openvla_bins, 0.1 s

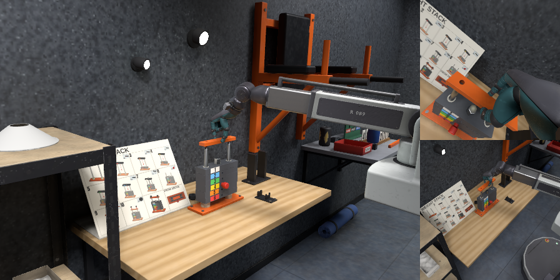R 34 -5 1433, -5 98 19, -73 -17 67, 10, tips 15 25 122, 15 67 123, 7 33 70, -8 28 64, -17 31 56. Base. Camera 586, 2 -98 -21

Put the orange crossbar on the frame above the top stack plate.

128 130 128 128 128 128 0 128 128 128 128 128 128 128 128 128 128 128 128 128 128 128 128 128 128
